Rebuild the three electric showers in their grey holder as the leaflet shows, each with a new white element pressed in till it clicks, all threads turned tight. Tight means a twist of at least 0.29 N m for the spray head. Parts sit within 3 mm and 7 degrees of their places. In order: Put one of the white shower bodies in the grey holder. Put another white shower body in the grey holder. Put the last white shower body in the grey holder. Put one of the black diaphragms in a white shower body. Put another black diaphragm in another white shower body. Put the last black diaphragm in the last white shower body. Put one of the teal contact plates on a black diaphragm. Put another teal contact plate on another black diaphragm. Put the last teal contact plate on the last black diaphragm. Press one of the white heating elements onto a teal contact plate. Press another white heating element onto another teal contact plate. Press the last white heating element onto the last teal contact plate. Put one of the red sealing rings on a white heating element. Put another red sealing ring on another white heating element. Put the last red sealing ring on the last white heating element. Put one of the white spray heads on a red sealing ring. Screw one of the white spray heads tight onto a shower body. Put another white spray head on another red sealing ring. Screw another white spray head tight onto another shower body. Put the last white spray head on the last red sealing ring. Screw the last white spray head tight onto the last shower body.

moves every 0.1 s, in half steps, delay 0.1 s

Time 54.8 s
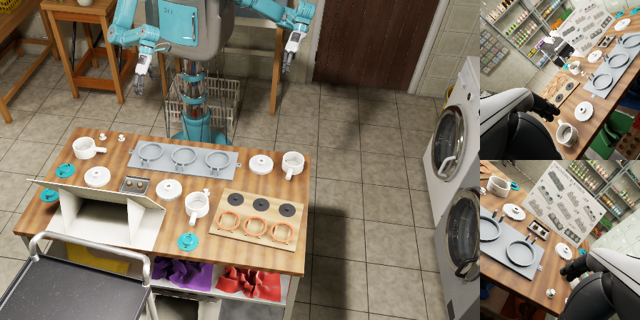C545 R402797659500600500462500407096t515488623i521606624m504606625e363778729 L556765655500600500538500593096t515512623i521394624m504394625e560757734

hold
R488504494500498500500 L494506492500502500500
R471508486500494500500 L487516477500504500500
R449514475500488500500 L477528460500506500500
R427520465500480500500 L468538444500510500500
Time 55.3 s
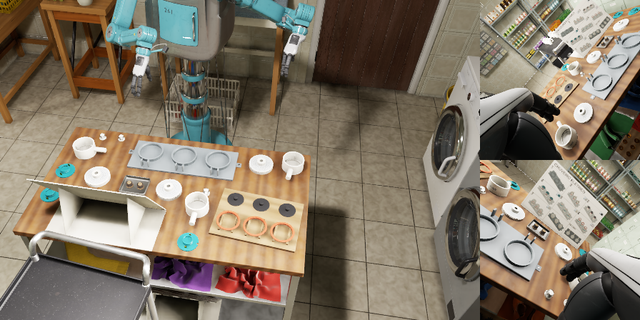C545 R396799656500600500467500406096t515488623i521606624m504606625e359777731 L554768651500600500540500591096t515512623i521394624m504394625e561757731

R413526458500474500500 L462546434500514500500
R405526454499470498500 L457550428497518499500
R402526454499468498500 L455554424497520499500
R402528454500466500500 L454554423500520500500
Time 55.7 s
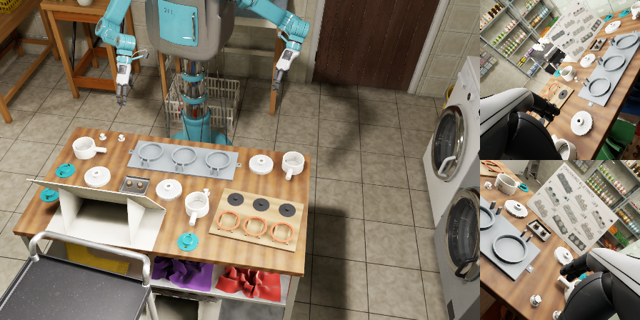C545 R377805647500600501487501401096t515488623i521606624m504606625e346772734 L545779636500600500551500586096t515512623i521394624m504394625e562756721

R403528451500466500500 L454554423500522500500
R403528451499468498500 L455554421498522501500
R406526456497470499500 L454554423498522501500
R411524459497474499500 L454554423497522499500
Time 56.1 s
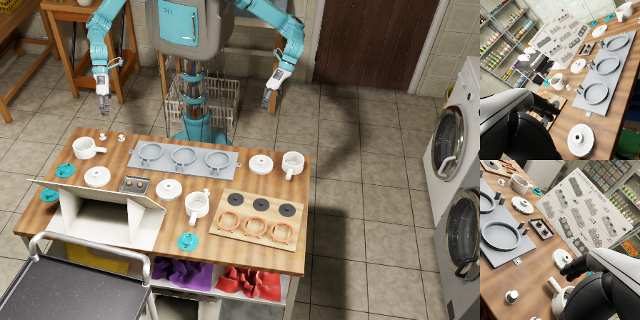C545 R356810637500600501511501401096t515488623i521606624m504606625e340764731 L535790619500600501564499577096t515512623i521394624m504394625e562753705

R427518465498482501500 L456554423497522499500
R447514473500488500500 L458554422498522501500
R470508484 L458554422498522501500
R488504494498498501500 L454552423497520502500
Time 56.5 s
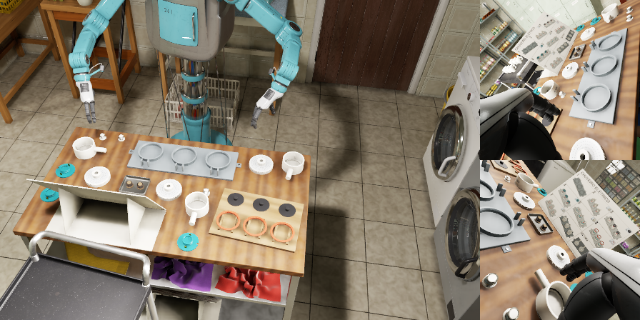C545 R344814631500600501521501402096t515488623i521606624m504606625e340759725 L527802603500600501576499565096t515512623i521394624m504394625e554753686

L454550427498518501500
R501500502500500500500 L458546432497514499500
L464536445497510499500
L473528461497508499500
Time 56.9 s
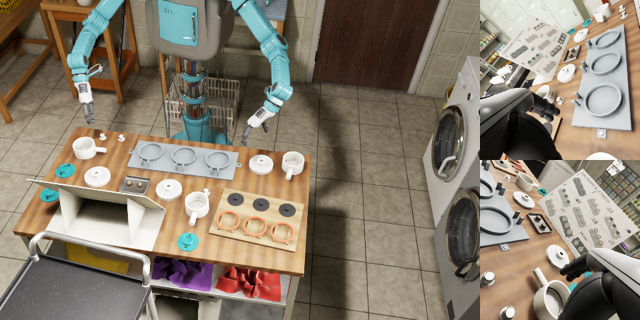C545 R344814631500600500521500402096t515488623i521606624m504606625e340760725 L518812589500600501582500557096t515512623i521394624m504394625e537756670

L484516477
L493506490
L498500497500500500500
hold
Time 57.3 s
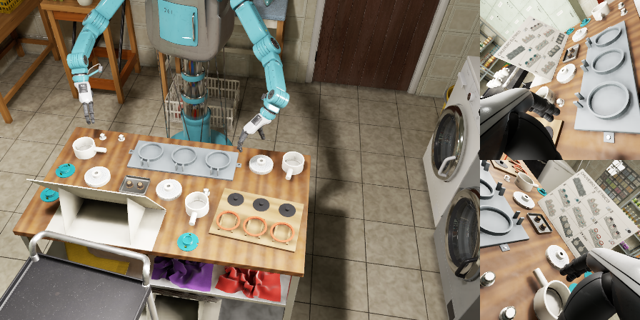C545 R344814631500600500521500402096t515488623i521606624m504606625e340760725 L516814586500600500583500555096t515512623i521394624m504394625e532755666

L500500500
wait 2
L500498500
hold
Re493504500 Le504510502
hold
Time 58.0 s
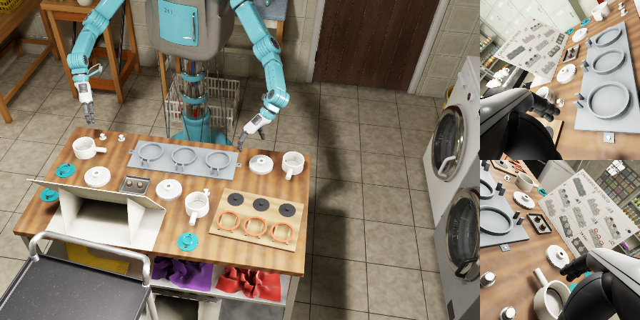C545 R344814631500600500521500402096t515488623i521606624m504606625e340760725 L516814586500600500584500555096t515512623i521394624m504394625e533755666

Re491512501 Le508514502
Re491514501 Le511514502
Re491516501 Le509518503
Re491514501 L500498500e509516503
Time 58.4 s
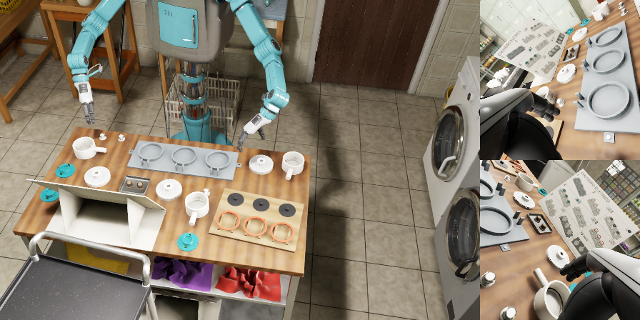C545 R344814631500600500521500402096t515488623i521606624m504606625e338763725 L516814586500600500583500555096t515512623i521394624m504394625e535758667

R500498500e491518501 Le511518502
R500498500e490520500 Le511520502
Re490520500 Le510522500
Re487522499 L500498500e512524499
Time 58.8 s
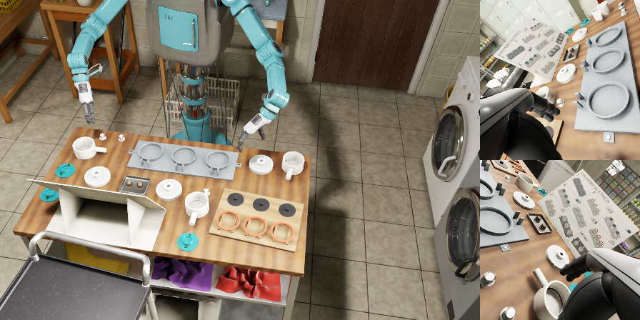C545 R344814631500600500521500402096t515488623i521606624m504606625e337765725 L516814586500600500583500555096t515512623i521394624m504394625e536761667

Re487524499 Le513524501
Re488526496 Le512526499
Re488526496 Le512526499
Re486528497 Le513526498
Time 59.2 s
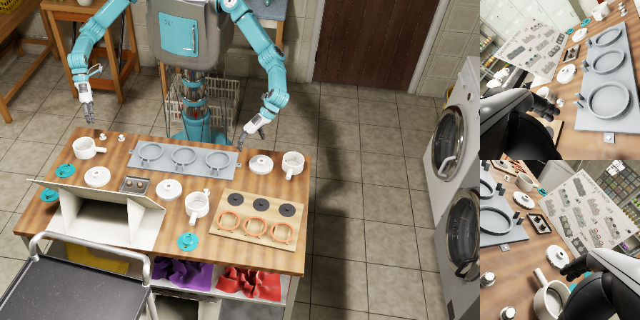C545 R344813631500600500521500402096t515488623i521606624m504606625e334770725 L516813586500600500583500555096t515512623i521394624m504394625e539767667

R500498500e487528495 Le512528496
Re487528495 Le512528496
Re485528493 Le511528495
Re485530493 Le511528495
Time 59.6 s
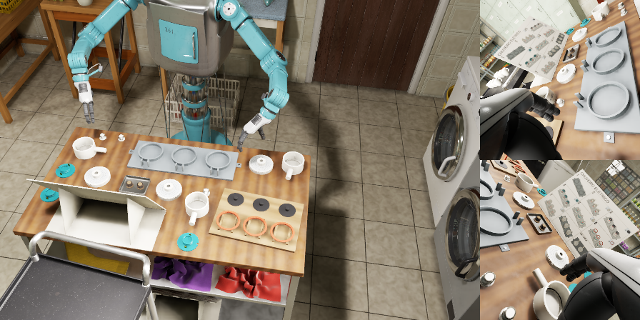C545 R344813631500600500521500402096t515488623i521606624m504606625e331777724 L516814586500600500583500555096t515512623i521394624m504394625e541773667

Re487530492 Le510530493
Re487530492 L500498500e508528494
Re489528491 Le508528494
Re488528489 Le507526493
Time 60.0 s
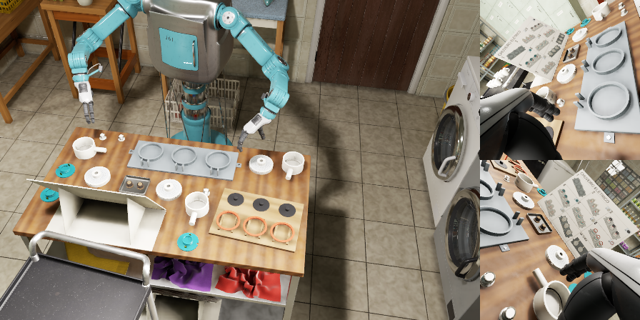C545 R344813631500600500521500402096t515488623i521606624m504606625e328784722 L516813586500600500583500555096t515512623i521394624m504394625e544780665

Re488528489 Le507526493
Re488528489 Le506526491
Re488528486 Le506526491
Re488528486 Le506526491
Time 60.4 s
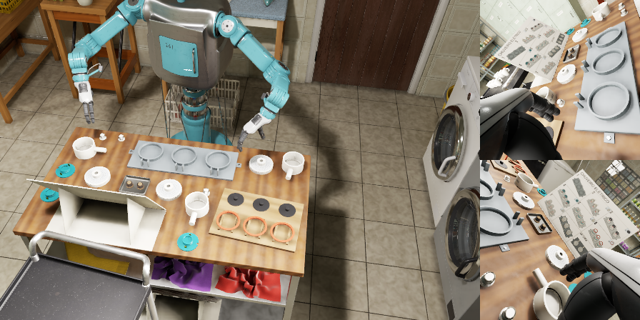C545 R344813631500600500521500402096t515488623i521606624m504606625e325790720 L516813586500600500583500555096t515512623i521394624m504394625e546786664

Re490528485 Le505526489
Re490528485 Le505526489
Re489528484 Le504528488
Re489528484 Le504528488
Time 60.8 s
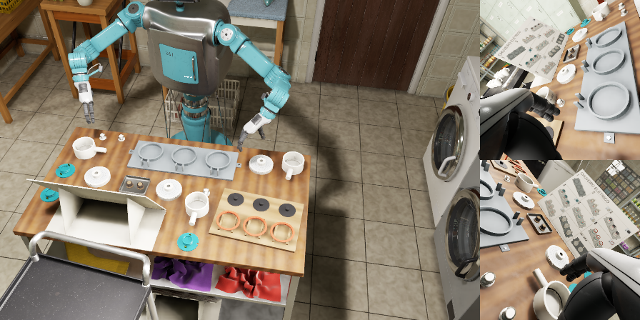C545 R344813631500600500521500402096t515488623i521606624m504606625e323796716 L516813586500600500583500555096t515512623i521394624m504394625e547792662

Re490528482 Le501528487
Re490526482 Le501526487
Re490526482 Le501524487
Re489524481 Le501526487
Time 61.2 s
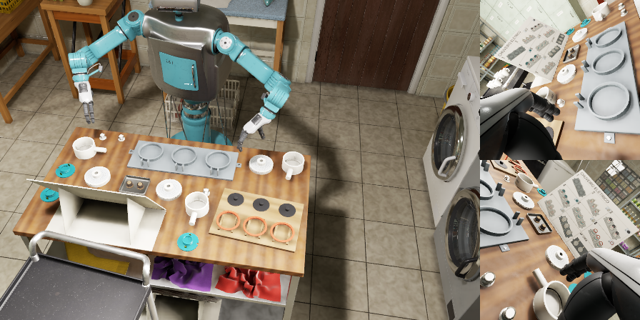C545 R344813631500600500521500402096t515488623i521606624m504606625e321802713 L516813586500600500583500555096t515512623i521394624m504394625e547797659

Re491526480 Le500526486
Re491526480 Le499526484
Re492524479 Le499526484
R500500500e492524479 Le499526484
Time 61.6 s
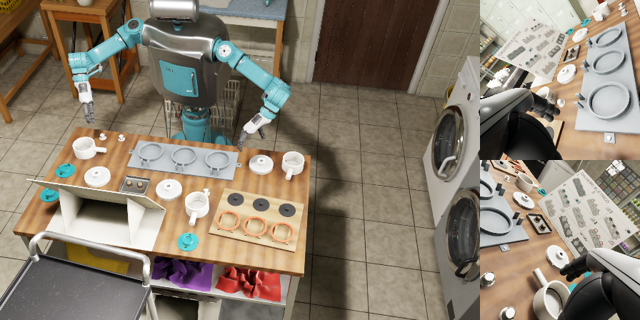C545 R344813631500600500521500402096t515488623i521606624m504606625e319806709 L516813586500600500583500555096t515512623i521394624m504394625e547801657

Re491524477 Le496526483
Re493524476 L500502500e495528482
Re493522476 Le494528480
R500500500e493522476 Le494526480
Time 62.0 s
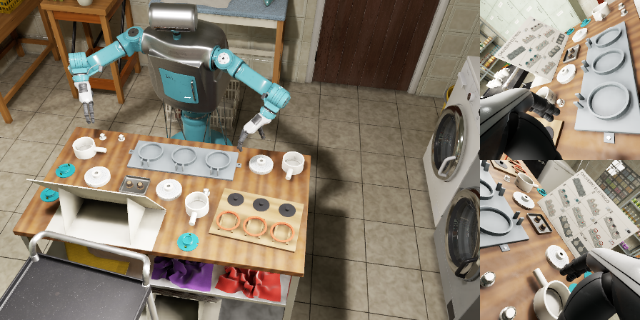C545 R344813631500600500521500402096t515488623i521606624m504606625e317812703 L516813586500600500583500555096t515512623i521394624m504394625e546808652

Re493520476 Le494524480
Re495518479 Le492522481
Re495514482 Le493520483
R500502500e496512483 Le494516485
